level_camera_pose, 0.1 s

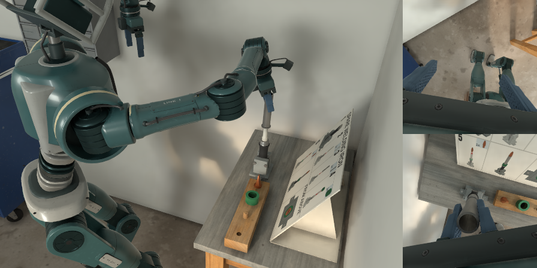R 214 614 1054, 28 96 3, 10 0 -99, 26. L -248 498 1278, 0 100 0, 48 0 -88, 110. Base. Camera 894, -1 57 82, 100 1 0
R553654513528596503510500401026 L438624570500600500548500412110 B500500500

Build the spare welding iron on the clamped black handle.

R553661513528596503510500401000
